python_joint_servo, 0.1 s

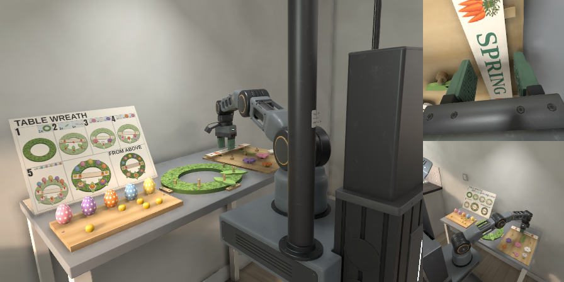R joints 22 64 38 0 77 -118, 648 -233 36, 0 0 -100, 99 10 0, 53. Torso joints 454. Base. Camera -385 625 347, 78 -58 -21, -61 -79 -6
arm.servo_j([0.377, 1.125, 0.669, 0.000, 1.352, -2.052])
arm.gripper.move(0.053)
torso.move(0.454)
base.move(0.000, 0.000, 0.000)

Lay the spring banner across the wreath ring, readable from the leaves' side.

arm.servo_j([0.377, 1.136, 0.679, 0.001, 1.330, -2.051])
